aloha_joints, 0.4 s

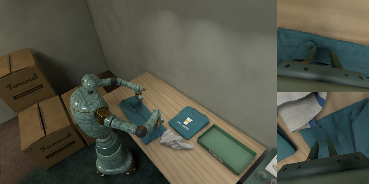R joints 75 56 -90 90 103 -86 -19, 483 -346 52, -1 1 -100, -98 18 1, 28. L joints 77 13 -88 71 102 -98 -93, 520 52 60, 0 1 -100, -5 -100 -1, 45. Torso joints 345. Base. Camera -13 -1184 1428, 30 68 -67, 85 -51 -14
[1.340, 0.219, -1.544, 1.245, 1.786, -1.714, -1.627, 0.41, 1.308, 0.978, -1.562, 1.570, 1.805, -1.509, -0.331, 0.25, 0.345, 0.000, 0.000, 0.000]

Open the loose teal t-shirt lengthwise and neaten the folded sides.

[1.342, 0.248, -1.543, 1.279, 1.792, -1.720, -1.621, 0.41, 1.288, 0.982, -1.557, 1.581, 1.787, -1.499, -0.444, 0.25, 0.345, 0.000, 0.000, 0.000]
